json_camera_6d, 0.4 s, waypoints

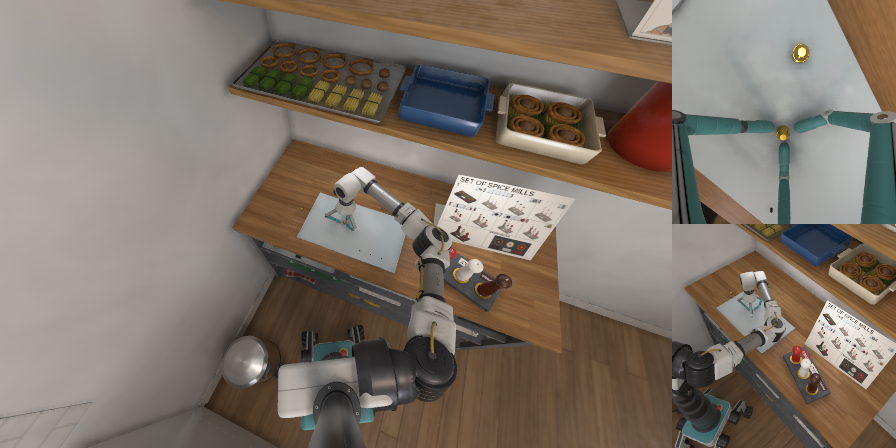R 42 3 1162, 0 48 88, 100 -3 1, 29, tips 0 -21 168, 18 11 167, -18 11 168. Base. Camera 1010, 0 -48 -88
{"arm": {"position": [0.042, 0.003, 1.162], "rotation": [-0.035, -0.875, 0.482, 0.999, -0.033, 0.014], "gripper": 0.029, "thumb": [0.000, -0.021, 0.168], "index": [0.018, 0.011, 0.167], "middle": [-0.018, 0.011, 0.168]}, "base": [0.000, 0.000, 0.000]}

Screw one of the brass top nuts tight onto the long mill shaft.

{"arm": {"position": [0.042, 0.005, 1.165], "rotation": [-0.035, -0.876, 0.481, 0.999, -0.033, 0.014], "gripper": 0.022, "thumb": [0.000, -0.016, 0.168], "index": [0.014, 0.008, 0.168], "middle": [-0.014, 0.008, 0.168]}, "base": [0.000, 0.000, 0.000]}
